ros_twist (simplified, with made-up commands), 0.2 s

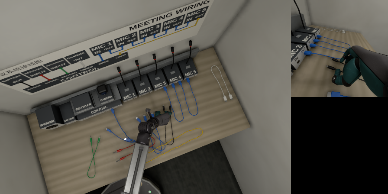R 637 -556 62, 42 -17 -89, -38 -92 0, 10, tips 18 27 104, 18 68 105, 7 36 87, -8 31 78, -18 32 70. Base. Camera 546 -397 1404, 17 -7 -98, -42 -91 0

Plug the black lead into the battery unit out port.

twist: {linear: {x: -0.037, y: -0.142, z: -0.083}, angular: {x: -0.05, y: -0.03, z: -0.10}}
gripper: {position: 0.007}
thumb: {thumb_x: -0.001, thumb_y: 0.008, thumb_z: -0.005}
index: {index_x: 0.005, index_y: -0.023, index_z: -0.010}
middle: {middle_x: 0.000, middle_y: 0.000, middle_z: -0.006}
ring: {ring_x: 0.000, ring_y: 0.004, ring_z: -0.005}
little: {little_x: 0.004, little_y: -0.001, little_z: -0.008}
cmd_vel: {linear: {x: 0.000, y: 0.000}, angular: {z: 0.00}}
